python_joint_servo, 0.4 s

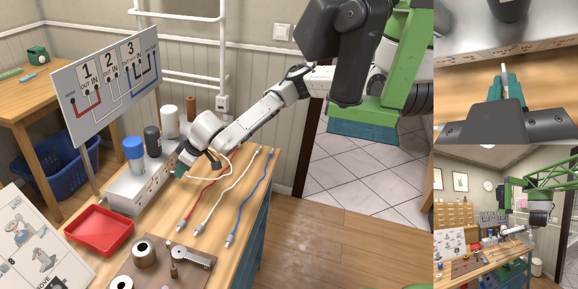R joints 58 72 -116 115 34 -66 73, 865 -22 55, 46 1 -89, 2 -100 0, 14. Torso joints 455. Base. Camera 466 644 712, 30 -75 -58, -93 -37 0
arm.servo_j([1.010, 1.250, -2.024, 2.005, 0.601, -1.146, 1.271])
arm.gripper.move(0.014)
torso.move(0.455)
base.move(0.000, 0.000, 0.000)

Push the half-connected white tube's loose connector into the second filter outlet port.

arm.servo_j([0.995, 1.236, -2.017, 1.966, 0.600, -1.140, 1.272])
arm.gripper.move(0.000)
